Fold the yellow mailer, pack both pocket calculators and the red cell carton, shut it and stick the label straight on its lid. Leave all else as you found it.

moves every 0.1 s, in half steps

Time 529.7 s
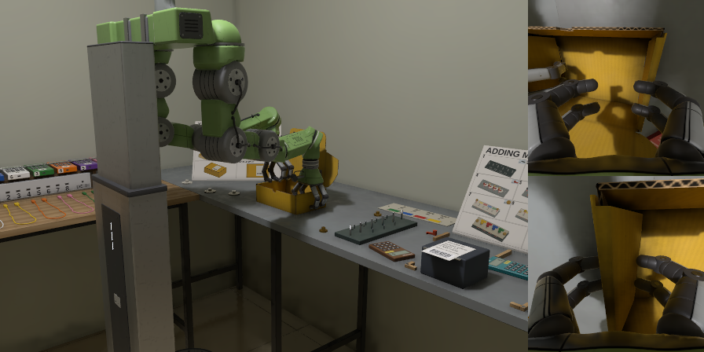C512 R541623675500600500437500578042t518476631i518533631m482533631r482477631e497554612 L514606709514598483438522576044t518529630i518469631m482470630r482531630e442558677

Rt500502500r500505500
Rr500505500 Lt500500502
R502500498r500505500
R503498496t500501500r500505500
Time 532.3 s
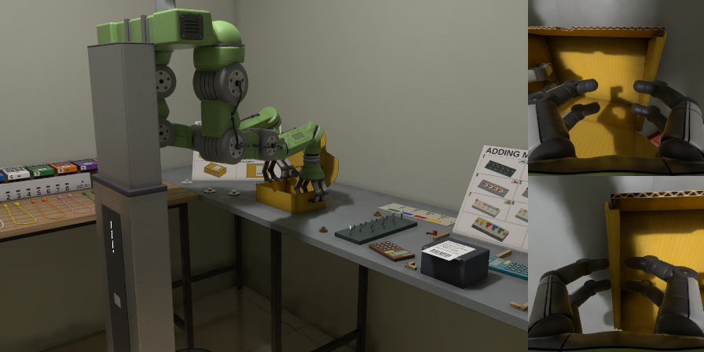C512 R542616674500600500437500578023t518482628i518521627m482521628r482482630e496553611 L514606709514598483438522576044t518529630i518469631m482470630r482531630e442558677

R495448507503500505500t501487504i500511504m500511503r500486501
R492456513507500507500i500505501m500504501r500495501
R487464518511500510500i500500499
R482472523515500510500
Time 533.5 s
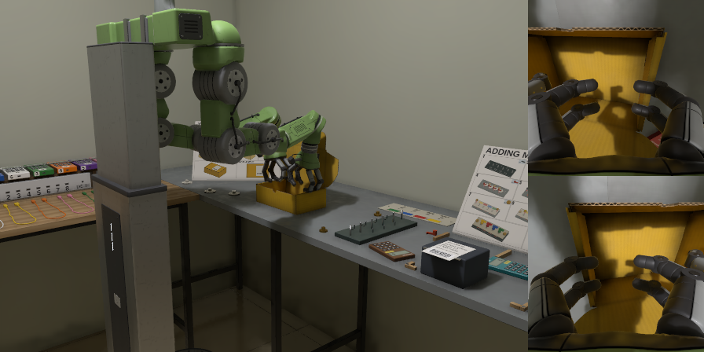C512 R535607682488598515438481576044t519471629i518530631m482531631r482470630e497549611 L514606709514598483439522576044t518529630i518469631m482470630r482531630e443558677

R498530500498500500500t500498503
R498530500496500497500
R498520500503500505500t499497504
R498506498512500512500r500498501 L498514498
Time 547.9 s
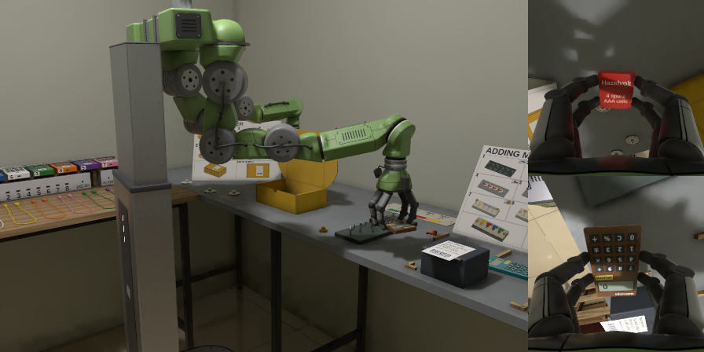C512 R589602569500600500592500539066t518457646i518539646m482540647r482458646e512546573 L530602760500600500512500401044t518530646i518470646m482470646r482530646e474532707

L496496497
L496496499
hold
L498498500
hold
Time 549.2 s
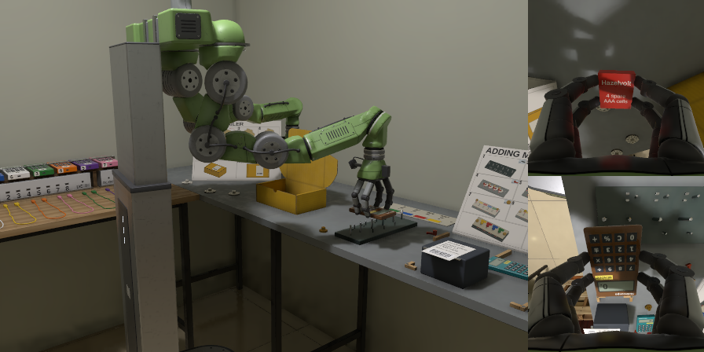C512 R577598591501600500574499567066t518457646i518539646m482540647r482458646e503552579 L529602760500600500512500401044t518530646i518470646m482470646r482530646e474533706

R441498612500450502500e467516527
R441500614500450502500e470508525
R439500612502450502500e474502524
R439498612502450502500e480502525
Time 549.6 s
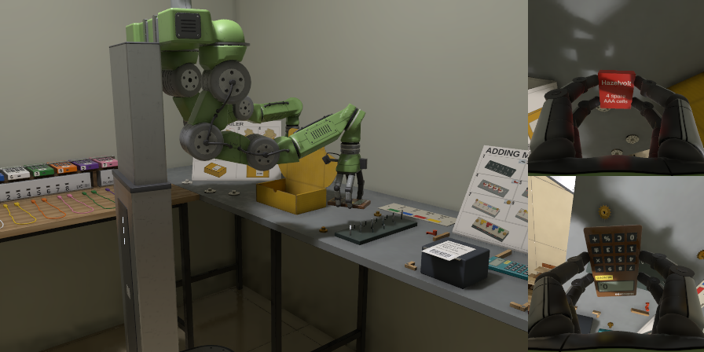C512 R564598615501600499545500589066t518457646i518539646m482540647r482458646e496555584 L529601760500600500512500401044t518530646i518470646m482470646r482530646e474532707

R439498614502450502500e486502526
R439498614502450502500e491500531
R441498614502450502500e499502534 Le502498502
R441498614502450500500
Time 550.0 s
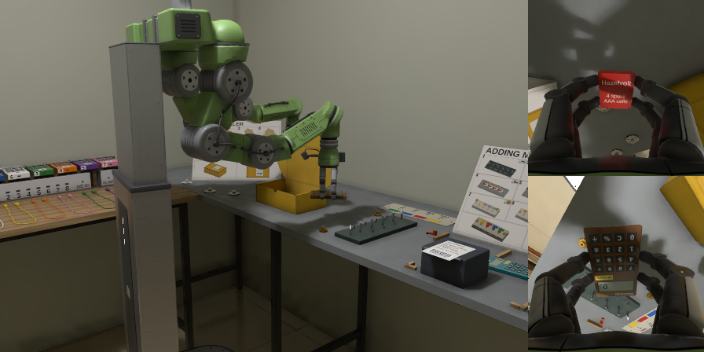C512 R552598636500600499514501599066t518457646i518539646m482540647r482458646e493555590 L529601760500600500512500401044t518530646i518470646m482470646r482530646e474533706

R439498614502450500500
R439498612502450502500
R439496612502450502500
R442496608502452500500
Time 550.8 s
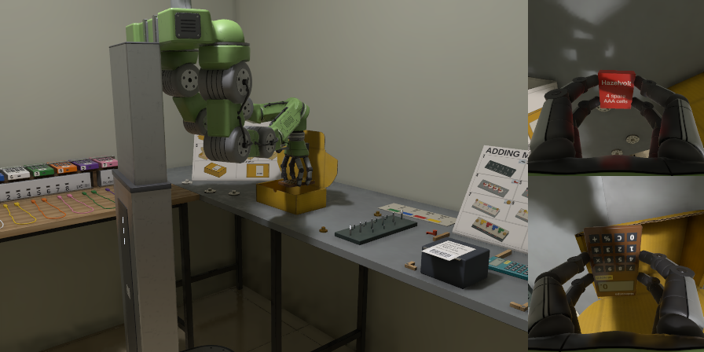C512 R529598681500600499448501585066t518457646i518539646m482540647r482458646e494552614 L529602760500600500512500401044t518530646i518470646m482470646r482530646e474532706

R504508551504476501500
R511524530502484500500
R510542516502490500500
R505566507
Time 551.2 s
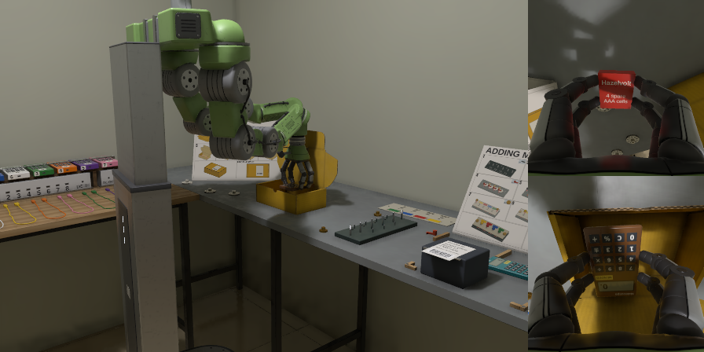C512 R530603689499600499437500578066t518457646i518539646m482540647r482458646e496553621 L529602760500600500512500401044t518530646i518470646m482470646r482530646e474532706

R502582500
R501574496
R500554498
R500534498
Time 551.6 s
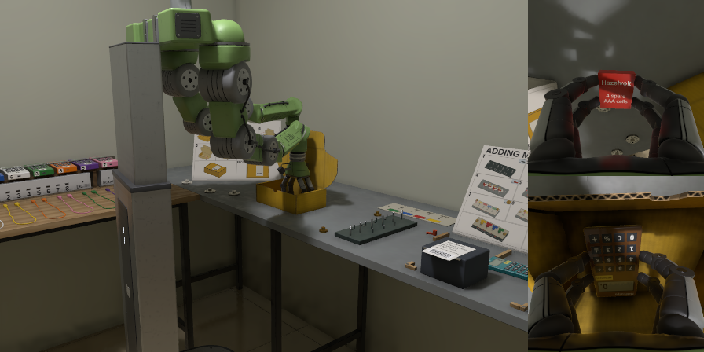C512 R530620689499600499437500577066t518457646i518539646m482540647r482458646e496559620 L529602760500600500512500401044t518530646i518470646m482470646r482530646e474532706

R500520498
hold
R499500496
R499500496
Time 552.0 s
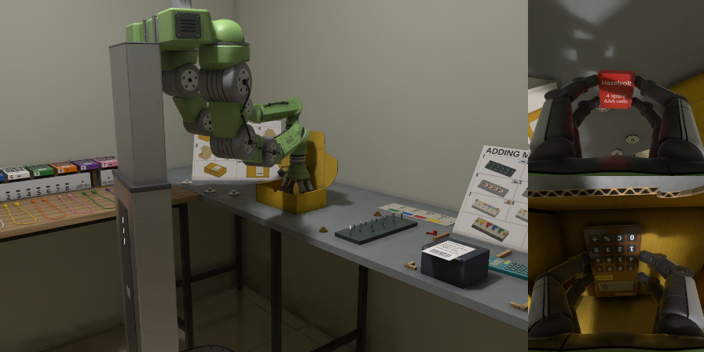C512 R530621689500600500437500578066t518457646i518539646m482540647r482458646e496560620 L529601760500600500512500401044t518530646i518470646m482470646r482530646e474532706

hold
Rt500513499i500481497m500481497r500519498 L498496498
Rt500504500i500493500m500494500r500507500 L494488499500504500500e498504502
R498496498t500499500i500501500m500501500r500499500 L486478502500508500500e492508501
R498470498t500499500i500501500m500501500r500499500 L462478508500522500500e478522500
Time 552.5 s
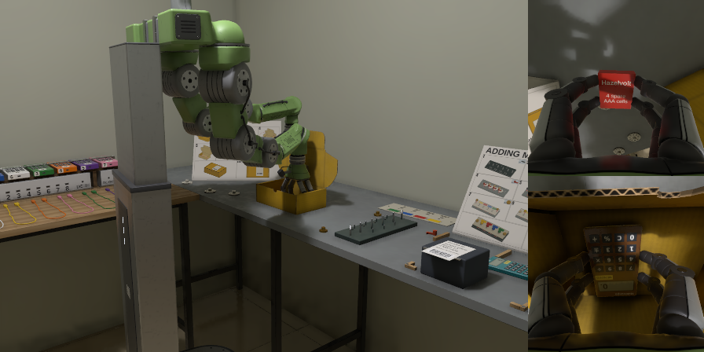C512 R530621689500600500437500578069t518456647i518540647m482541647r482457647e496561620 L528599761500600500509500400044t518530646i518470646m482470646r482530646e473533706

R501440496t500498500i500501500m500501500r500499500 L437482516500536500500e464538500
R501418494500502500500t500498500i500502500m500502500r500498500 L416486519500548500500e454546497
R500416486500504500500t500495500i500507500m500507500r500495500 L409488514500554500500
R504428472500508500500t500493500i500511500m500510500r500492500 L415492496500552500500
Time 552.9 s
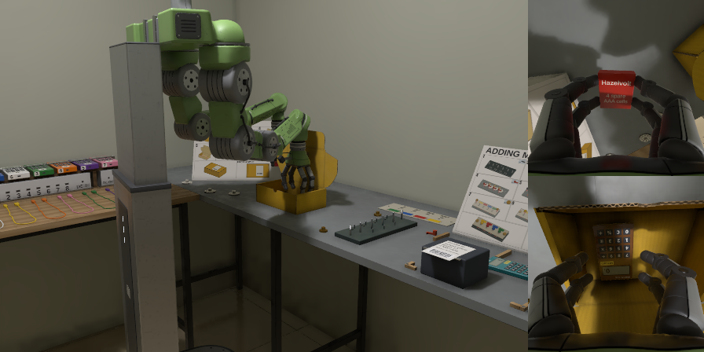C512 R530606688500600500438500578075t518452647i518544647m482544647r482454647e496555619 L512596764501600500476501403044t518530646i518470646m482470646r482530646e462542704

R514448454500512500500t500495500i500508500r500494500 L428496482500546502500
R522470427500520500500t500498500m500504500 L440496472500540502500
R529486405498526502500e497508445 L447496467498538502500
R532494390498530502500i500501500e494516436 L451496464498540502500
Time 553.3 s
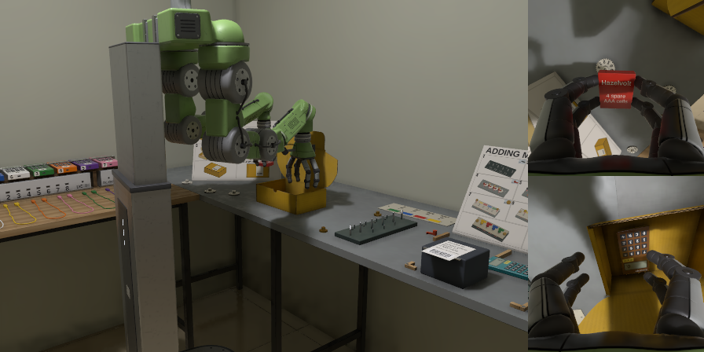C512 R535598674500600501449499586088t518448647i518551647m482552647r482448647e495554610 L498596759501600500447501415044t518530646i518470646m482470646r482530646e453546697

R533496382498534502500 L454496458500544502500e471524467
R534498378498536502500 L465496440500550502500e471528455
R536498376498536500500 L479496420498554502500e472526449
R540498377498536500500 L496494412498554502500e478518450
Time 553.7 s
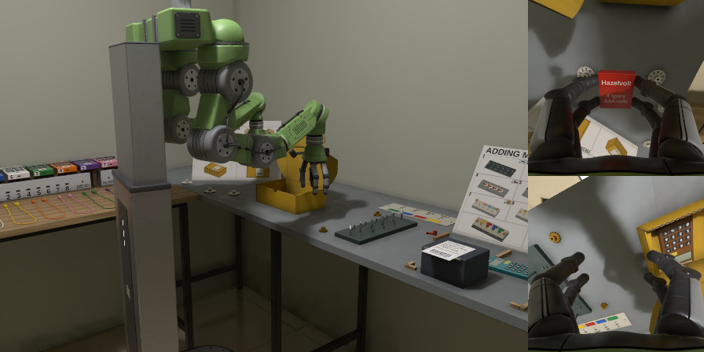C512 R543598649500600501473499596088t518448647i518552647m482552647r482448647e492556595 L491595747501600500420501440044t518530646i518470646m482470646r482530646e446552687

R542500377498536500500 L507496416498550502500e485514457
R546500378498536500500 L516498436498540502500e494510473
R550500380498536502500e497500479 L520500453498530502500e501512484
R549498382498534502500e504492472 L511498459498520500500
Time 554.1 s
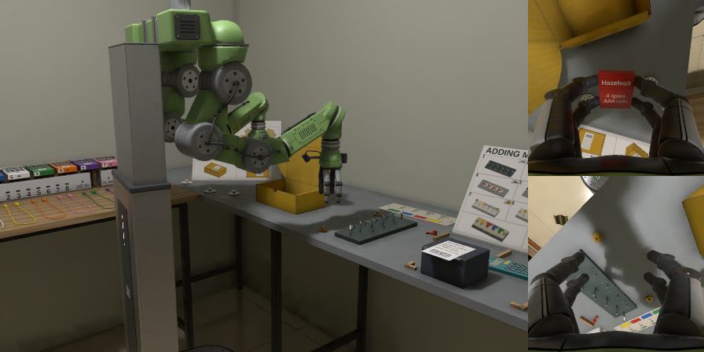C512 R552597627500600501496499600088t518448647i518552647m482552647r482448647e491557586 L494594734500600500407500464044t518530646i518470646m482470646r482530646e444555679

R548498380498534500500e506492475 L498500461498514500500
R540498377498534500500e508498475 L494498473498508500500
R536498376498534500500e512502478
R536498376498534498500e518500479
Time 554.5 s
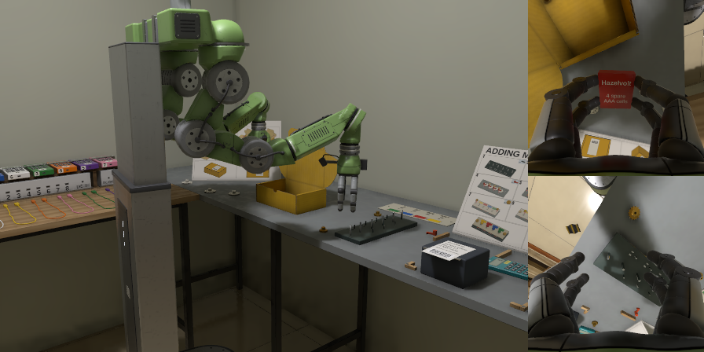C512 R563597602499600501521499598088t518448647i518552647m482552647r482448647e493556580 L494594727500600500404500473044t518530646i518470646m482470646r482530646e442555676

R534498376496536499500e522500477
R530498375496536499500e524500476
R526498375498536498500e527498472
R523498372498536498500e529498468
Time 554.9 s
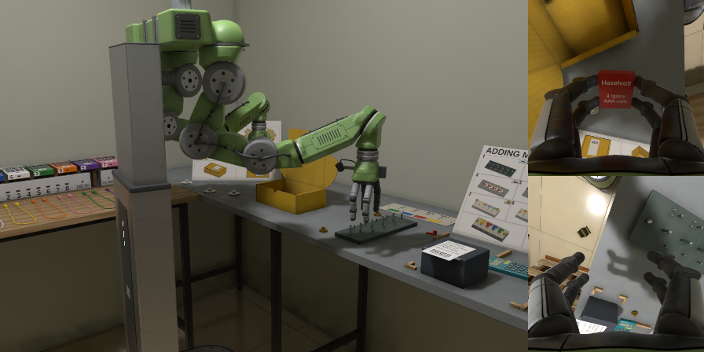C512 R571597576499600501545500589088t518448647i518552647m482552647r482448647e498555575 L494594727500600499404500473044t518530646i518470646m482470646r482530646e442555676

R521496372498536500500e534498465 Le502498500
R522496374498536500500
R528498375498536500500
R532498378496536499500
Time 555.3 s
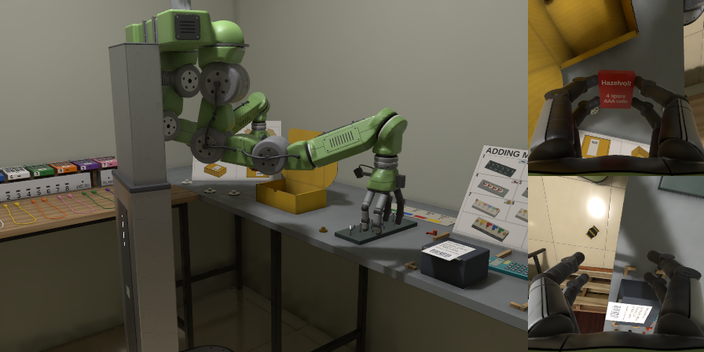C512 R578596546499600501569500572088t518448647i518552647m482552647r482448647e507553566 L494594727500600499404500473044t518530646i518470646m482470646r482530646e442555676

R534496376496536497500
R534496376498536498500
R534496378498536498500
R533496384496534497500
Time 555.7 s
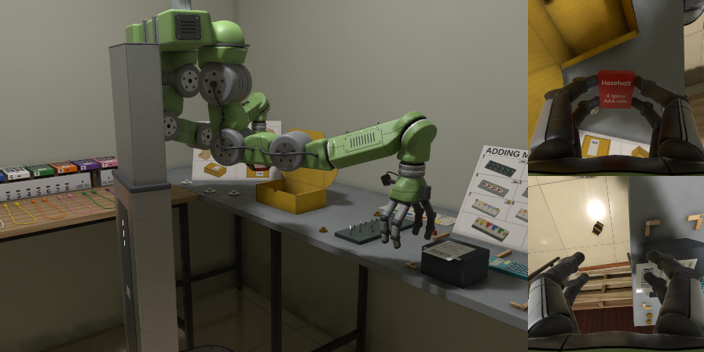C512 R585596523499600501584501554088t518448647i518552647m482552647r482448647e519548553 L494594727500600499404500473044t518530646i518470646m482470646r482530646e442555676

R529496393496530497500
R526494405496526497500
R521494420496524497500
R512496453
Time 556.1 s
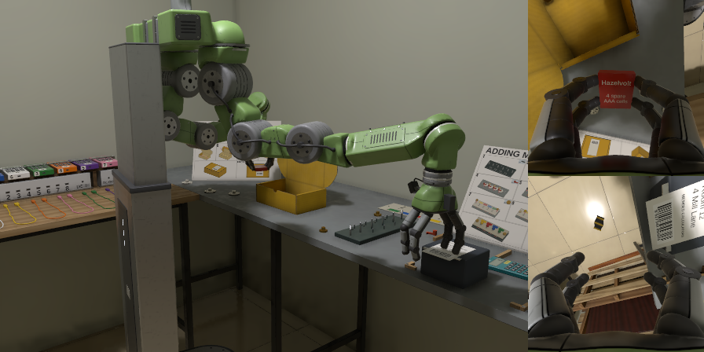C512 R593596501499600501594501535088t518448647i518552647m482552647r482448647e529540540 L494594727500600499404500473044t518530646i518470646m482470646r482530646e442555676

hold
R498496500498502498500
hold
hold
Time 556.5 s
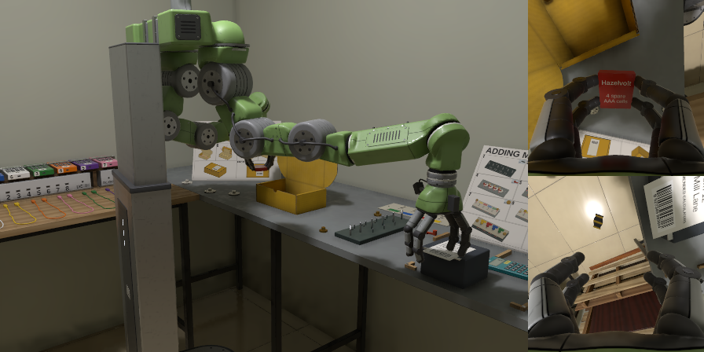C512 R594595498500600500595500531088t518448647i518552647m482552647r482448647e529540539 L494594727500600499404500473044t518530646i518470646m482470646r482530646e442555676

hold
hold
L498500502
hold
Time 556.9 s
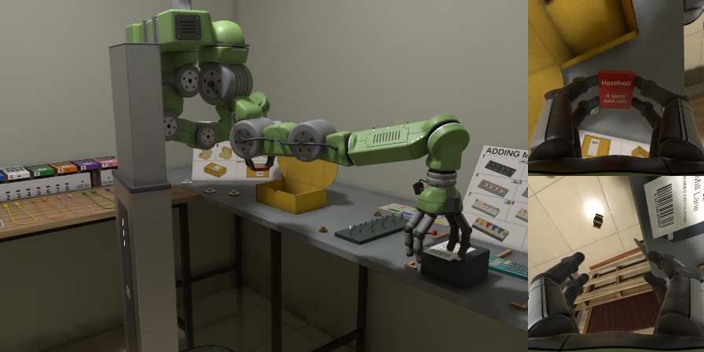C512 R594596498500600500595500531088t518448647i518552647m482552647r482448647e529540539 L494594727500600499404500473044t518530646i518470646m482470646r482530646e442555676

R496498501 L498500502
hold
hold
hold
B500497504
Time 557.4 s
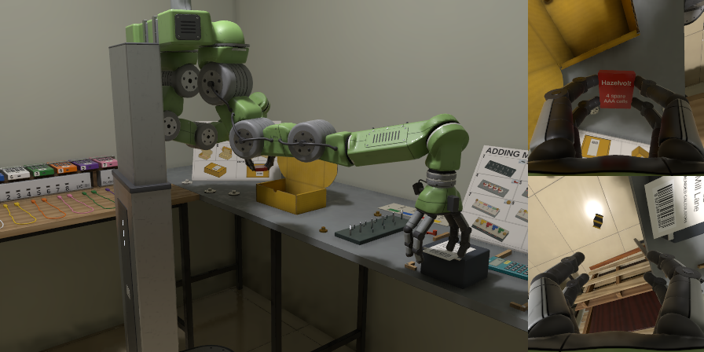C512 R594596498500600500595500531088t518448647i518552647m482552647r482448647e529540539 L495594727500600499404500473044t518530646i518470646m482470646r482530646e442555676

L498500502 B501489515
B503477531
B505466546
B506457558
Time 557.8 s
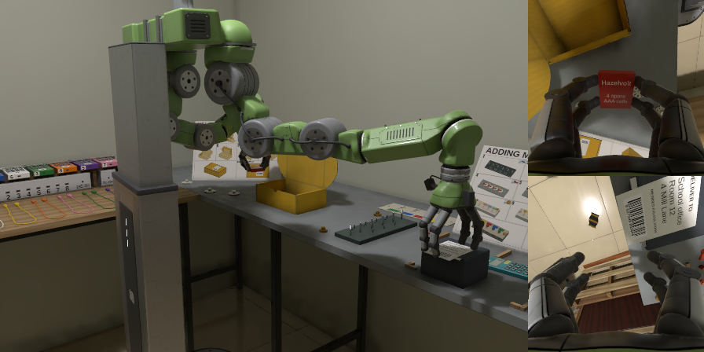C512 R607595505500600500592500539088t518448647i518552647m482552647r482448647e540540540 L489594726500600499406500465044t518530646i518470646m482470646r482530646e442555670

B507452565
B507449569
B507450568
B507454563
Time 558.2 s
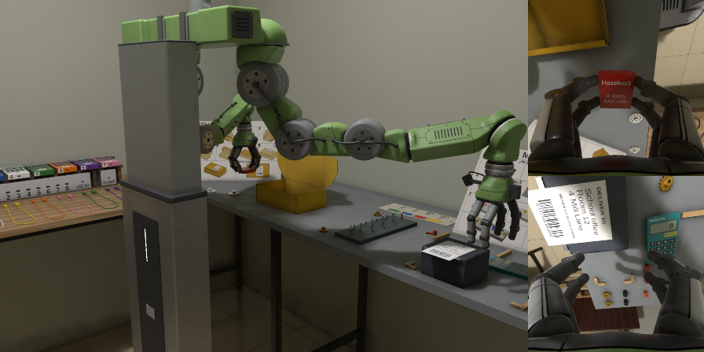C512 R635596521500600500584500554088t518448647i518552647m482552647r482448647e565540546 L480594717500600500414500449044t518530646i518470646m482470646r482530646e443555653

B506462553
B504471541
B502482525
L494500501500500500500
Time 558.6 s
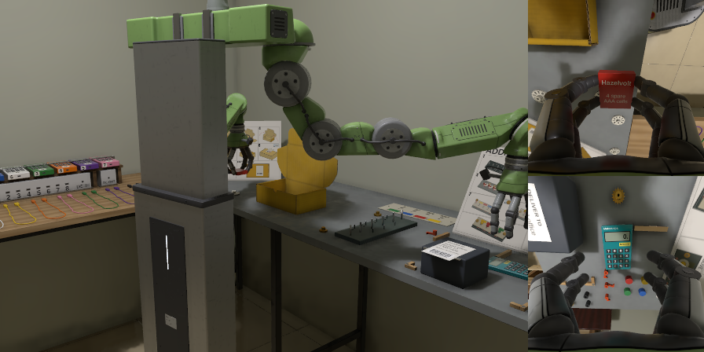C512 R657596540499600500575501566088t518448647i518552647m482552647r482448647e580540553 L473594711500600500423500437044t518530646i518470646m482470646r482530646e445555643

hold
hold
hold
hold
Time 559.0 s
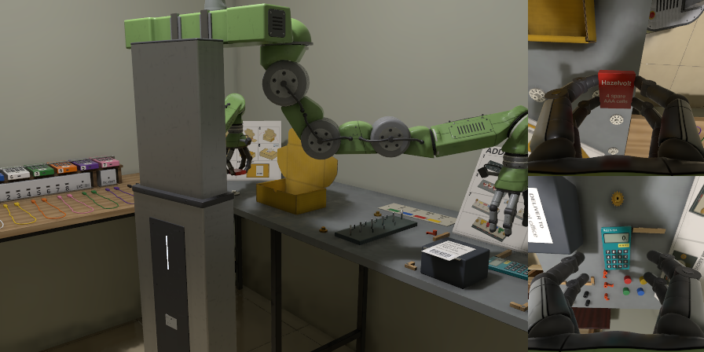C512 R655595541500600500575500566088t518448647i518552647m482552647r482448647e580540553 L472594711500600499423500436044t518530646i518470646m482470646r482530646e445555643

hold
hold
hold
hold
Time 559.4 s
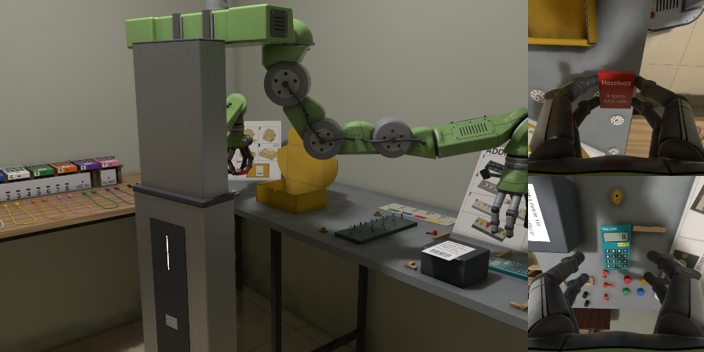C512 R656596540500600500575500566088t518448647i518552647m482552647r482448647e580540553 L473594711500600500423500437044t518530646i518470646m482470646r482530646e445555643

hold
R501516496t500496500i500504500m500504500r500496500 L517500509
R507536493t500493500i500508500m500508500r500492500 L542502513
R505552495 L566506503
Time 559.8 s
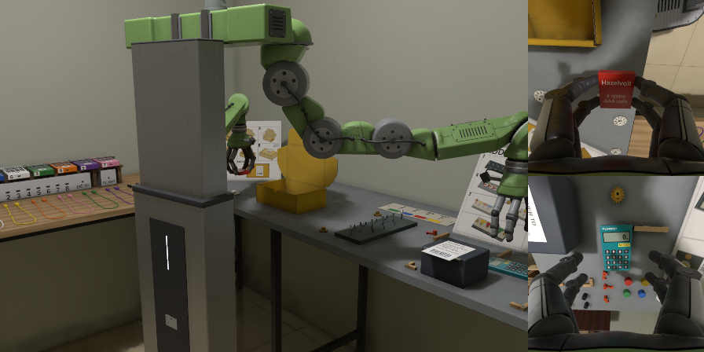C512 R657600540499600500575500566096t518444647i518556647m482556647r482444647e581541552 L477595712500600499423499437044t518530646i518470646m482470646r482530646e447555646

R500554498500498498500r500496500 L583508489
R496534499 L601510476
R496508499t500499500 L615510468
Re500498500 L609514467e549506512
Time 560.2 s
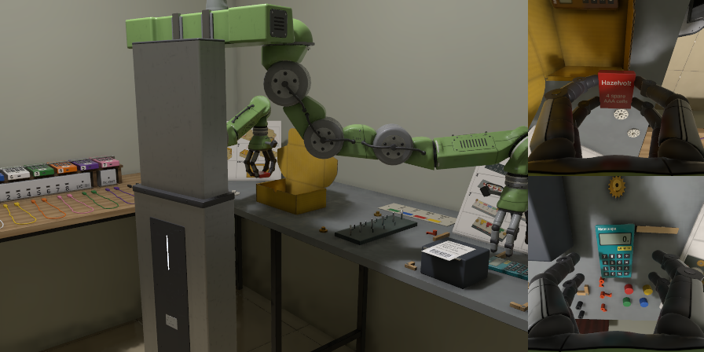C512 R657607539500600500574500567103t518441647i518559647m482559647r482441647e581545552 L499597709499600499423499437044t518530646i518470646m482470646r482530646e455554649

R498498500 L593516475
L565526484
L538538492
L515564496
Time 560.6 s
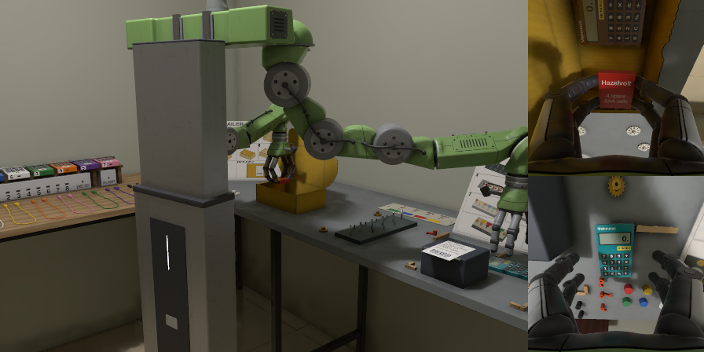C512 R657608539500600500574500567103t518440647i518559647m482559647r482441647e581544552 L515603705499600499423499437044t518530646i518470646m482470646r482530646e462556651

L502582498
L496576499
L496558499
L496536499502500498500
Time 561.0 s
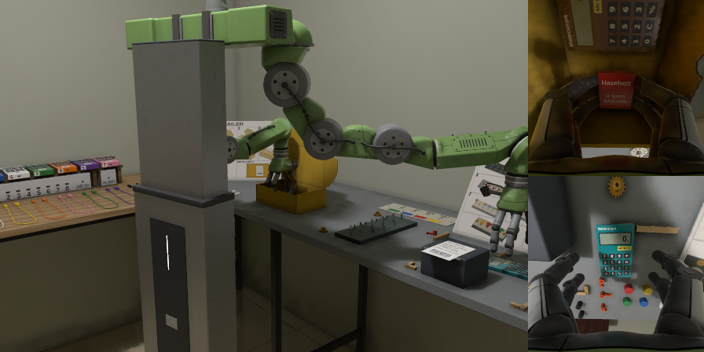C512 R657607539500600500574500567103t518440647i518559647m482559647r482441647e581544552 L515618705500600499423499436044t518530646i518470646m482470646r482530646e462563650

L496520499
L496508499
hold
hold
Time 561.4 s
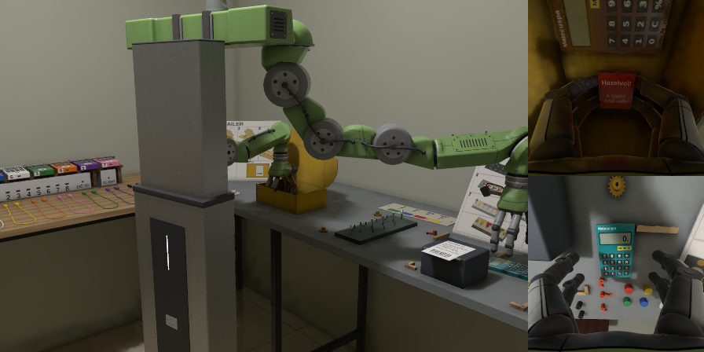C512 R657607539500600500574500567103t518440647i518559647m482559647r482441647e581544552 L515621705500600500423500436044t518531646i518470646m482470646r482530646e461565650

hold
hold
R496496501
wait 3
R496510499t500505500i500495500m500496500r500504500 Lt500492498i500513497m500513497r500488497
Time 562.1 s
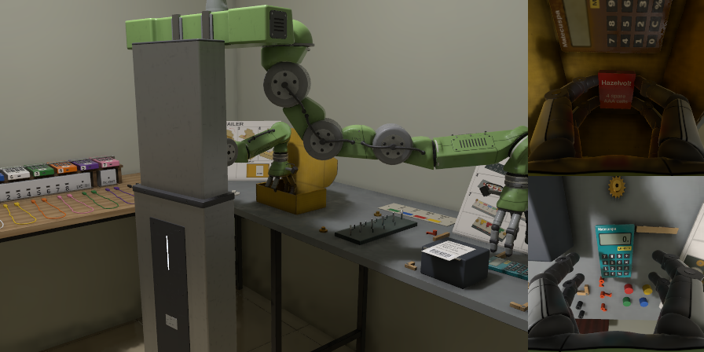C512 R657607539500600500574500567103t518440647i518559647m482559647r482441647e581544552 L515621705500600500423500436044t518531646i518470646m482470646r482530646e461565650

R498522498 L496496499t500499500i500501500m500501500r500499500
R498536498t500504500i500495500m500496500r500504500 L496470499t500501500i500499500m500499500r500501500
R498544500t500502500i500495500m500496500r500504500 L498438502t500501500i500499500m500499500r500501500
R498544500i500495500m500496500r500504500 L493414503500506500500t500502500i500498500m500498500r500501500
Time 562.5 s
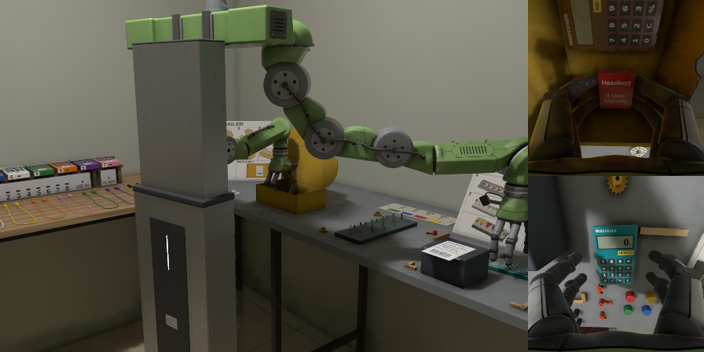C512 R657614539500600500574500567093t518445647i518554647m482555647r482445647e581547552 L515617705500600500423500437048t518532646i518468646m482468646r482532646e462562650

R498536500t500502500i500495500m500496500r500505500 L487408504498512498500t500502500i500498500m500498500r500502500
R496524499t500503500i500495500m500496500r500505500 L478424511499524496500t500508500i500491500m500491500r500509500
R496514499t500503500i500495500m500496500r500505500 L467450519499538496500m500492500r500508500
R496506501t500503500i500495500m500496500r500505500 L455472525499550494500
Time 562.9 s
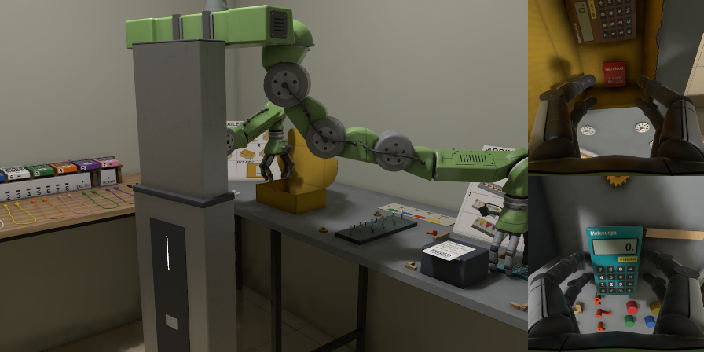C512 R657621539500600500574500567083t518448647i518547647m482550647r482451647e581549552 L511599707503600500413503452062t518539646i518461647m482461647r482539646e460556651

Rt500504500i500495500m500496500r500505500 L449484530497560491500
R498498500t500504500i500495500m500495500r500505500 L446490532497564491500
Rt500504500i500495500m500495500r500505500 L448492534499564492500
Rt500504500i500495500m500495500r500505500 L453494539499564492500e488492526
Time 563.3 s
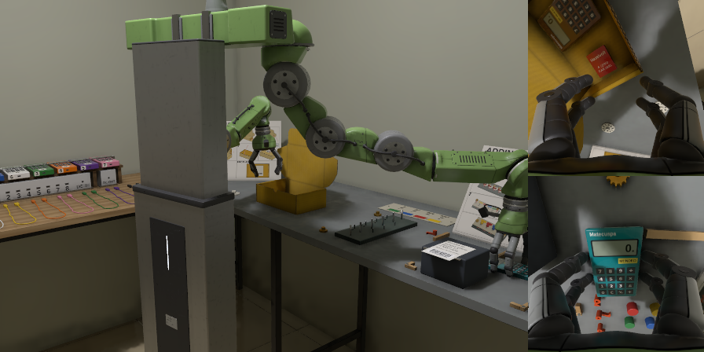C512 R657622539500600500574500567074t518453647i518543647m482546647r482456647e581549552 L502597713508600497401508490066t518541646i518459646m482459646r482541646e456557654

Ri500499500m500495500r500500499e502504500 L456494544497566491500e491478531
Rt500504500i500501500m500495500r500499500 L460492546500566490500e494476539
Rt500505500m500500499 L462494549500564490500e495480544
Rt500503500i500494500m500496500r500506500e502500500 L466494549500564490500e499472546
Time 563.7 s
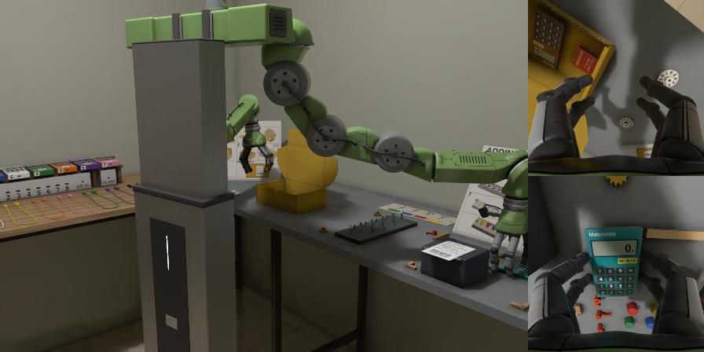C512 R657622539500600500574500567071t518456647i518542647m482542647r482455646e581549552 L493595722512599491409515537066t518541646i518459646m482459646r482541646e454552662

Rt500509499i500484498m500485498r500516499e502504500 L466496547499562492500e499468544
Rt500515498i500475496m500475496r500524497 L471496540501552492500e500476540
R498496500t500517498i500475495m500474495r500525496e502502500 L477496531501540494500e499480530
R496488499e502502500 L485496516503522496500e499486518
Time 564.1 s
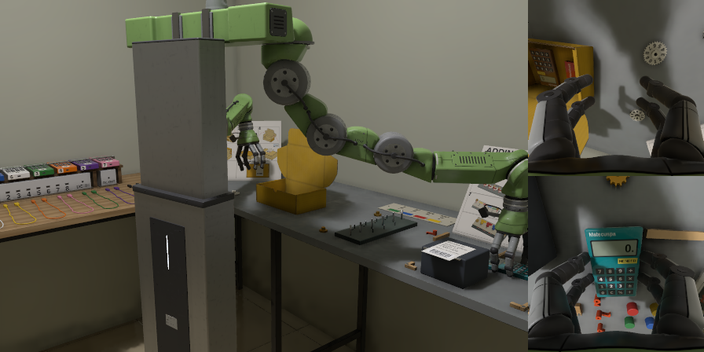C512 R657622539500600500574500567067t518458647i518540646m482540646r482458647e581550552 L486595732513598484435521573066t518541646i518459646m482459646r482541646e453546670

R496474499e500502502 L493498505502508498500e501496506
R498454500
R498436500
R498418502
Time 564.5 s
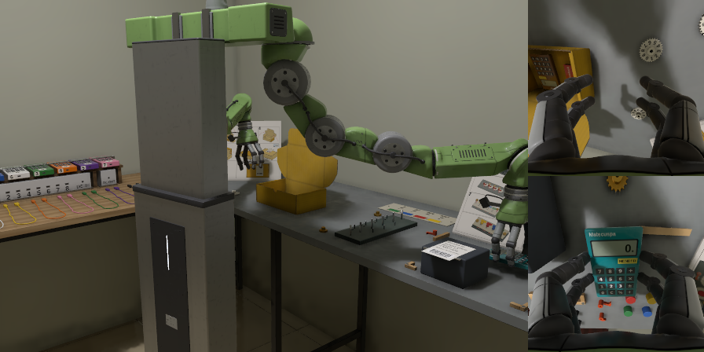C512 R657613539501600500574500567066t518458647i518540646m482540646r482458647e581549552 L485594733513598484438521576066t518541646i518459646m482459646r482541646e453546671

R496416501
R496444499
R498478500
hold
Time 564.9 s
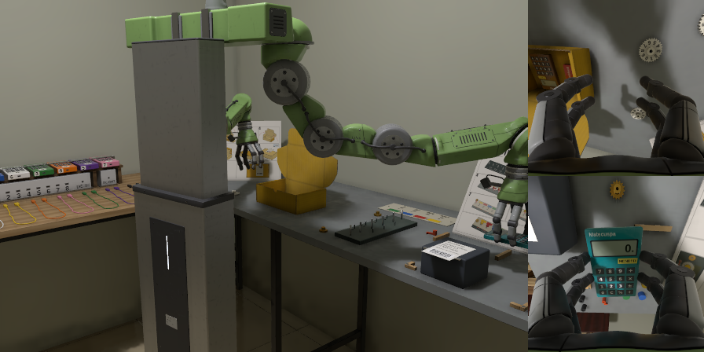C512 R657602539500600500574500567066t518458647i518540646m482540646r482458647e581545552 L485595733513598484438521576066t518541646i518459646m482459646r482541646e453546671

hold
R493486503
R486476512500498500500
R468480533500490500500
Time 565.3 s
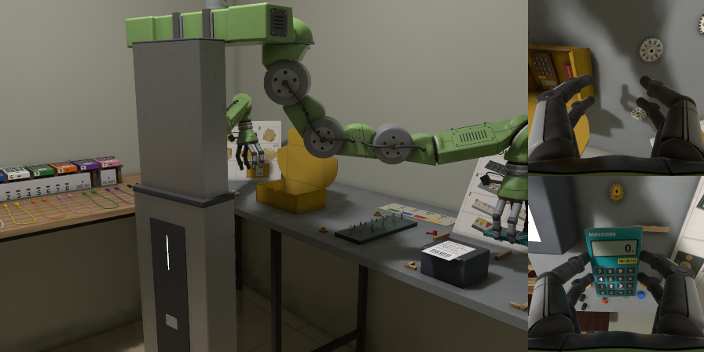C512 R657600540500600500574500567066t518458647i518540646m482540646r482458647e580544552 L486595733513598484438521576066t518541646i518459646m482459646r482541646e453546671

R448488556500484500500
R433494576500478500500
R423496587500474502500
R418500592502472502500
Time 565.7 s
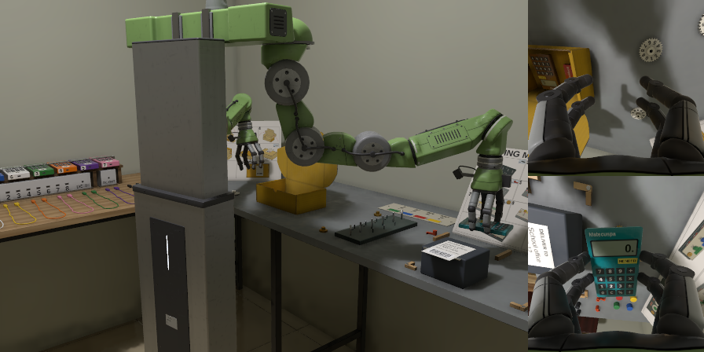C512 R643598555501600500563500578066t518458647i518540646m482540646r482458647e567551560 L485595733513598484438521576066t518541646i518459646m482459646r482541646e453546671

R418500594502472502500
R415500598502472502500
R415498598501472504500
R415498600501472504500
